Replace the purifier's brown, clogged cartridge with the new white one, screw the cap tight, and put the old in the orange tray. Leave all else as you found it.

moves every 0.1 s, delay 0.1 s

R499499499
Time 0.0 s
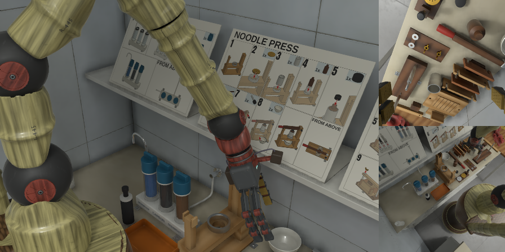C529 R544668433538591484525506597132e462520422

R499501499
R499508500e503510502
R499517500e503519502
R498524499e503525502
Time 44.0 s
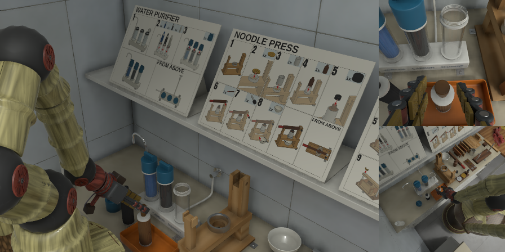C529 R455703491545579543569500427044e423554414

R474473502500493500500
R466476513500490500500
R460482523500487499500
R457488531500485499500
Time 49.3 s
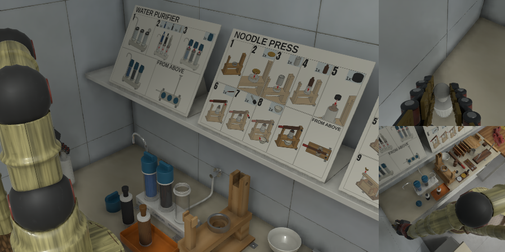C529 R375699569509576564599500485023e398568461

R526460481500504500500
R531461477499505500500
R534463474499506499500
R536465472500507499500
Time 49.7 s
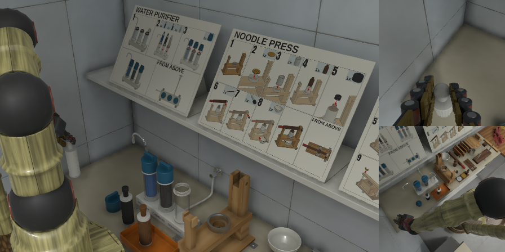C529 R386685562512576563598501481023e404558453

R537469470500507499500
R537471469500507500500
R539474469499508500500
R539476469499508499500
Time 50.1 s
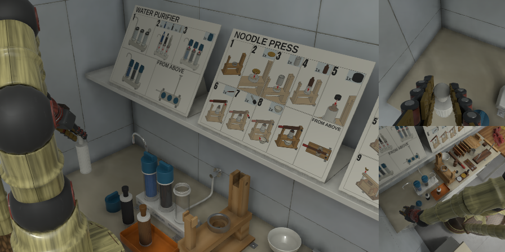C529 R401673550517576562596501472023e412547439

R540479468499509499500
R540480467500509499500
R542482467500510499500
R543483467500511499500
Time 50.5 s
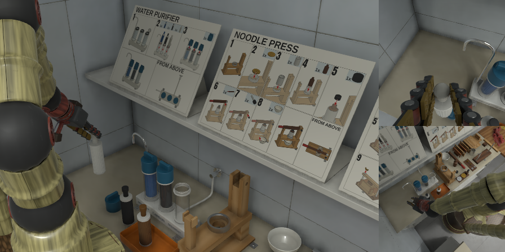C529 R419664535526576560592501460023e420539421

R544485468499511500500
R544487469499512500500
R545489469500513499500
R546491470500514499500
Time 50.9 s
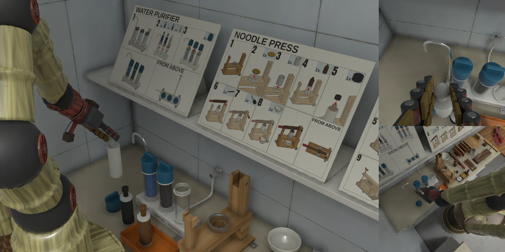C529 R435660525533577555585501448023e422536411

R547492471500514499500
R549493473499514499500
R551496476499515499500
R553498479500516499500
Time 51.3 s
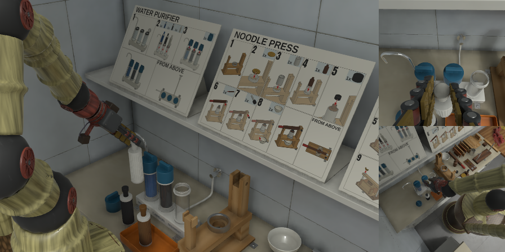C529 R457658513544577547572501431023e423535402

R552500486500515499500
R550501492500513499500
R545502499500511499500
R539503504500508499500
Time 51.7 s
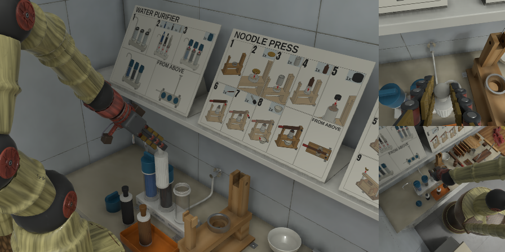C529 R475659509551577539560501420023e422536405

R530503507
R522502508500502499500
R514501505
R507499503
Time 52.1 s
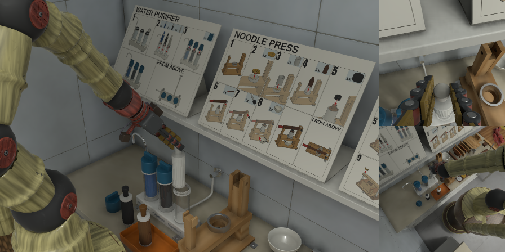C529 R487661513553577535555500417023e425537415

R503499500
R501498499
hold
hold
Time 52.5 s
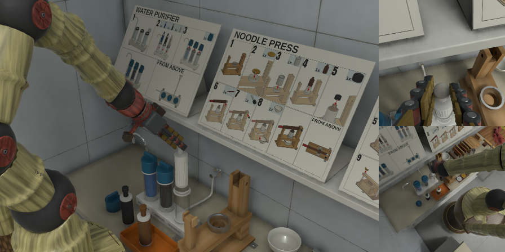C529 R488661514554577535555500417023e426538415

R500500498
R500502498
R500505498
R499507498
R499512498
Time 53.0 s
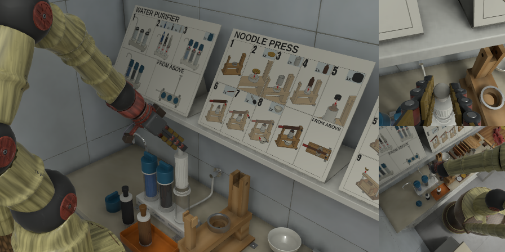C529 R488662514554577535555500417023e426539416

R500516498501500500500
R500526498
R500534498
R499539499
